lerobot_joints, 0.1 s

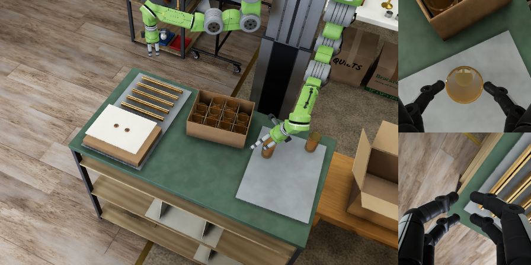R joints 66 -5 74 37 130 134 28, 268 -616 147, 0 0 -100, 81 59 0, 15, tips 19 -15 146, 18 15 147, -18 15 146, -18 -15 147. L joints 1 1 62 34 76 -137 33, 517 107 115, -17 -39 -91, -92 40 0, 126, tips 18 98 131, 18 -104 128, -18 -38 147, -18 38 147. Torso joints 771. Base. Camera 1588 208 1482, -56 -23 -79, -42 91 3
{"right_j1.pos": 66.0, "right_j2.pos": -5.3, "right_j3.pos": 74.1, "right_j4.pos": 36.8, "right_j5.pos": 130.5, "right_j6.pos": 133.9, "right_j7.pos": 28.3, "right_grip.pos": 12, "right_thumb_x.pos": 18.7, "right_thumb_y.pos": -15.4, "right_thumb_z.pos": 146.4, "right_index_x.pos": 18.4, "right_index_y.pos": 15.4, "right_index_z.pos": 146.8, "right_middle_x.pos": -18.4, "right_middle_y.pos": 15.2, "right_middle_z.pos": 146.2, "right_ring_x.pos": -18.4, "right_ring_y.pos": -15.2, "right_ring_z.pos": 146.7, "left_j1.pos": 0.9, "left_j2.pos": 1.5, "left_j3.pos": 62.5, "left_j4.pos": 33.9, "left_j5.pos": 75.5, "left_j6.pos": -137.0, "left_j7.pos": 32.9, "left_grip.pos": 100, "left_thumb_x.pos": 18.4, "left_thumb_y.pos": 98.2, "left_thumb_z.pos": 130.8, "left_index_x.pos": 18.4, "left_index_y.pos": -103.6, "left_index_z.pos": 128.0, "left_middle_x.pos": -18.4, "left_middle_y.pos": -38.4, "left_middle_z.pos": 147.0, "left_ring_x.pos": -18.4, "left_ring_y.pos": 37.7, "left_ring_z.pos": 146.5, "t1.pos": 771.2, "forward.pos": 0.0, "left.pos": 0.0, "turn_left.pos": 0.0}

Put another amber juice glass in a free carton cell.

{"right_j1.pos": 66.0, "right_j2.pos": -5.3, "right_j3.pos": 74.1, "right_j4.pos": 36.8, "right_j5.pos": 130.5, "right_j6.pos": 133.9, "right_j7.pos": 28.3, "right_grip.pos": 12, "right_thumb_x.pos": 18.7, "right_thumb_y.pos": -15.5, "right_thumb_z.pos": 146.4, "right_index_x.pos": 18.4, "right_index_y.pos": 15.8, "right_index_z.pos": 146.8, "right_middle_x.pos": -18.4, "right_middle_y.pos": 16.0, "right_middle_z.pos": 146.2, "right_ring_x.pos": -18.4, "right_ring_y.pos": -15.3, "right_ring_z.pos": 146.7, "left_j1.pos": 0.9, "left_j2.pos": 1.7, "left_j3.pos": 61.0, "left_j4.pos": 34.6, "left_j5.pos": 74.4, "left_j6.pos": -135.5, "left_j7.pos": 31.6, "left_grip.pos": 100, "left_thumb_x.pos": 18.4, "left_thumb_y.pos": 98.5, "left_thumb_z.pos": 130.4, "left_index_x.pos": 18.4, "left_index_y.pos": -103.6, "left_index_z.pos": 128.1, "left_middle_x.pos": -18.4, "left_middle_y.pos": -38.1, "left_middle_z.pos": 147.0, "left_ring_x.pos": -18.4, "left_ring_y.pos": 37.7, "left_ring_z.pos": 147.2, "t1.pos": 771.2, "forward.pos": -0.1, "left.pos": 0.0, "turn_left.pos": 0.0}
